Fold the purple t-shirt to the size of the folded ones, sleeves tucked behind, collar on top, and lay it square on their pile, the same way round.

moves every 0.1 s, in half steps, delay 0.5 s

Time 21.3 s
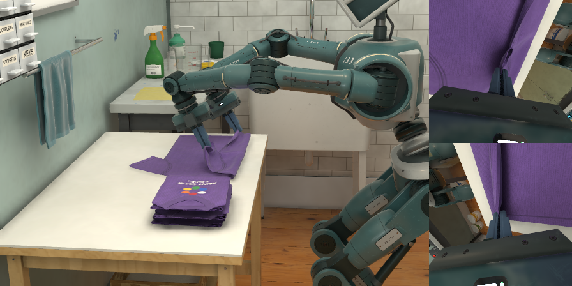C517 R520656793551586493415551512003e556586830 L493649725541591494590459488003e534587688

R500506500 L500516500500502496500e525552569
R500504500501500497500 L504510500e520540553
R500500500499500498500 Le510516522
hold
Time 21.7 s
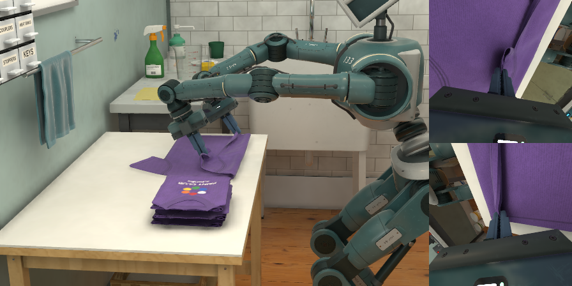C517 R519658793555583493417555512003e554589827 L490655725544590494589455488003e534595697

R500500500
hold
L499502498e489484472
R500502500 L503504498e478466444
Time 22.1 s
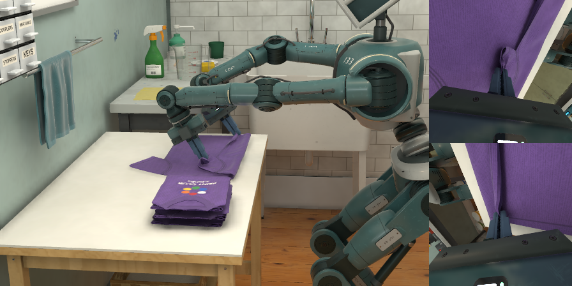C517 R519659793557582492419557511003e553591826 L491658726546588493588453487003e538605709

L508502498
L511500499
L511502499
R500500500500500500511 L509500500500498500511
R500498500 L506498499
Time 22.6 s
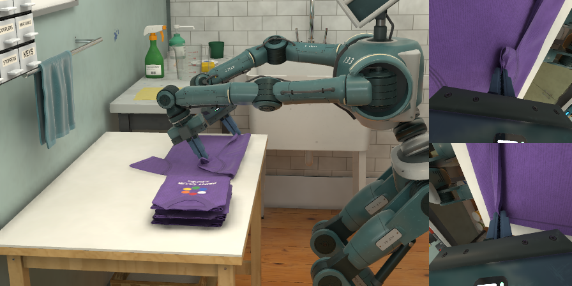C517 R519659793557582492419558511003e553591825 L491658726546588493588453487003e537604707

R500496500500500500520 L502496499500500500519
R500494500 L500496500
R500494500 L500496500
R500496500
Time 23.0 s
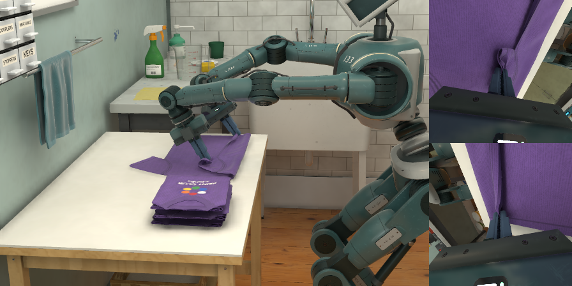C517 R519660793557582492419558511003e553591825 L492658725546589493588454487003e534597697

hold
hold
L500500500
hold
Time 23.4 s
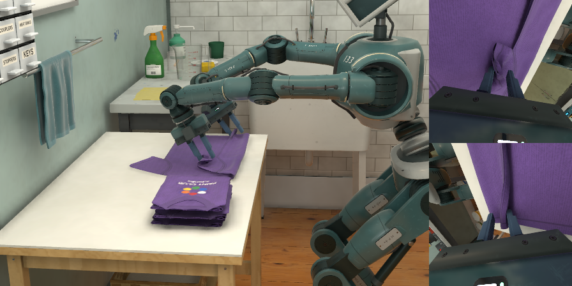C517 R519659793557582492419558511028e553591825 L493658725546589493588454488028e534596695

hold
R496500500501500506500 L494500501500500504500
R489500501502500512500 L486498503502500508500
R486498503503500517500 L480498502502500512500
R483500503502500520500 L479498503502500515500
R483500503503500521500 L474500503503500517500
R480500502504500523500 L471500505504500519500
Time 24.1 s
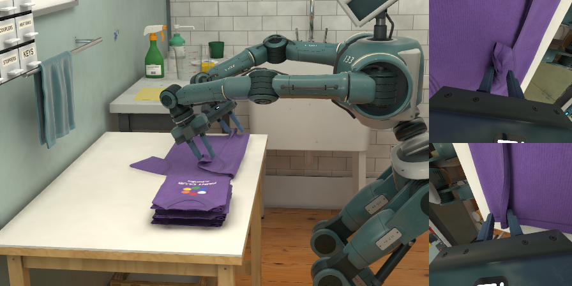C517 R519658793557582492419558511028e553590825 L493657725546589493588454488028e534596694

R479500503503500526500e513472516 L471500505503500521500
R479500503503500530500 L472498504504500523500e498472480
R480496502503500530500 L472498504504500523500
R481496504504500532500 L474496503503500526500
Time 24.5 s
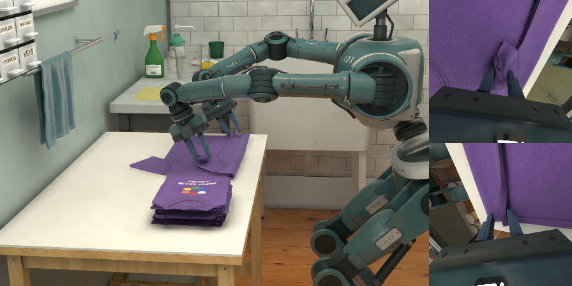C517 R516658793547588493413548512028e555587828 L490657725538592494591461487028e533594693

R481494504506500531500 L476496502503500526500
R483490503505500529500 L479492503505500525500
R487488501502500524500 L481490504504500519500
R489486501502500515500 L485486502501500511500
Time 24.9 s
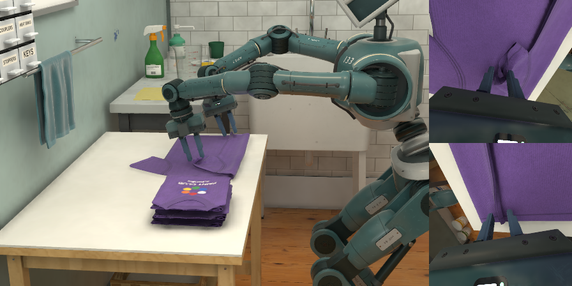C517 R512658794530595496405530513028e557582832 L483657726524597496596476486028e533590690

R489482501 L487482501
R492478502501500502512 L489480501501500502512
R496476500 L494476501
R498474501 L496474500
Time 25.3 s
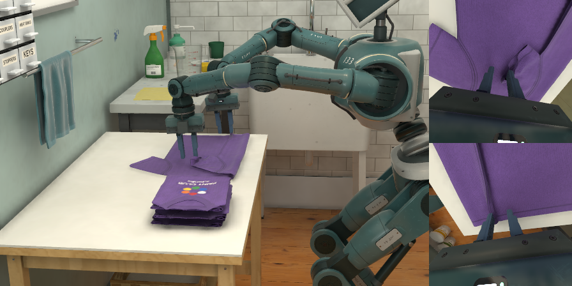C517 R508657794507600500401507514028e561577836 L478656727506600499599494486028e534584684

R497472499 L497472499
R498472501 L498474501
R500474500 L498474501
R500478500 L500478500
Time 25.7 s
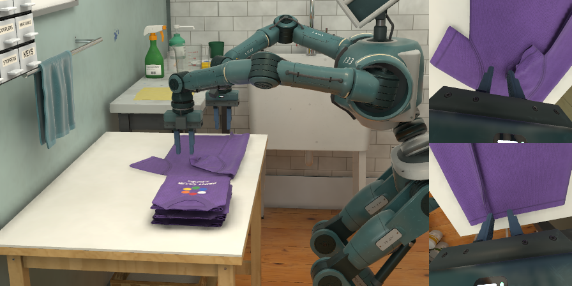C517 R506653795500600500401500514033e563574837 L475652728501600500599499486034e534582684

R498488501 L500488500
L500496500
R500500500
hold
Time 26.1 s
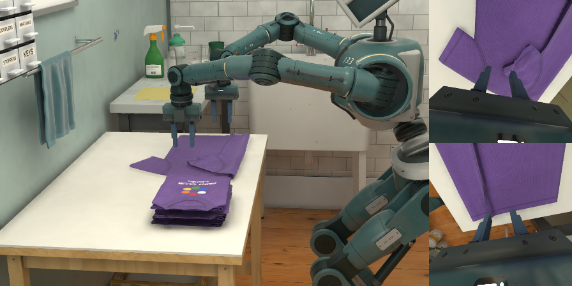C517 R505647795500600500401500514040e564572837 L475646728500600500599500486040e535580684

hold
B508503500
B522506500
B538510500
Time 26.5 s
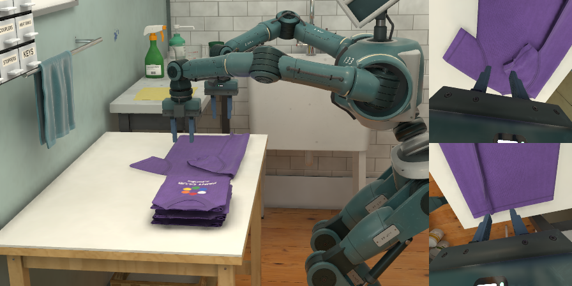C517 R505645795500600500401500514040e564571837 L475643728501600500599499486040e535579684

B549512500
B553513500
B552513500
B544512500
B532508500
